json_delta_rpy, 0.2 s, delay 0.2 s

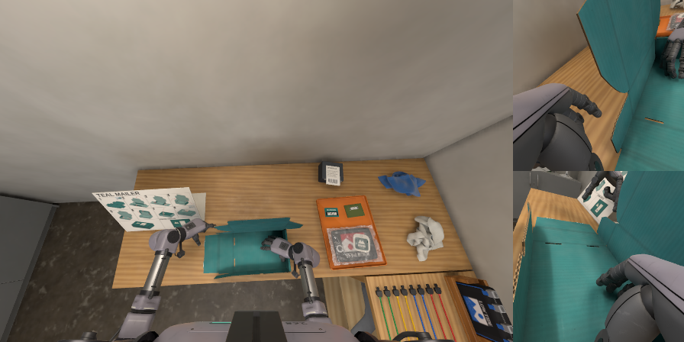R 142 -80 818, -23 24 -94, 55 83 8, 96, tips 15 -16 121, 26 105 125, 5 106 125, -16 106 122, -40 102 103. L 232 243 894, -23 -25 -94, -76 65 1, 68, tips 15 11 123, 25 -100 125, 5 -44 75, -11 -40 66, -27 -38 60. Base. Head 0 69. Camera 216 0 1793, 36 0 -93, 0 -100 0

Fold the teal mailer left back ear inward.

{"right": {"grip": 0.95}, "left": {"position": {"x": 2.2, "y": -5.3, "z": -12.9}, "rotation": {"roll": 0.0, "pitch": 0.2, "yaw": 0.1}, "grip": 0.45, "thumb": {"thumb_x": -0.4, "thumb_y": -6.8, "thumb_z": -2.7}, "index": {"index_x": -0.3, "index_y": 7.0, "index_z": -8.9}}}
